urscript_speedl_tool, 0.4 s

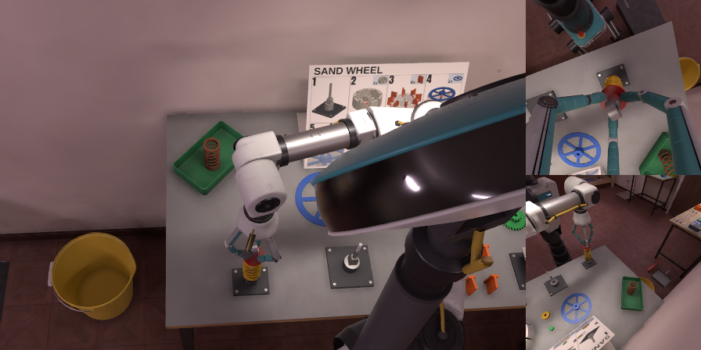R 49 1219 506, 0 100 0, -70 0 71, 26, tips 0 -20 199, 16 10 200, -17 10 199. Base. Camera 1415, 5 87 50, 100 -6 0

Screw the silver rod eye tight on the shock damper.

speedl(in_tool([-0.001, 0.000, 0.000, 0.02, -0.01, -1.05]), a=5)
rq_move(217)
set_thumb([0.000, 0.000, 0.000])
set_index([0.000, 0.000, 0.000])
set_middle([0.000, 0.000, 0.000])
set_base([0.000, 0.000, 0.000])
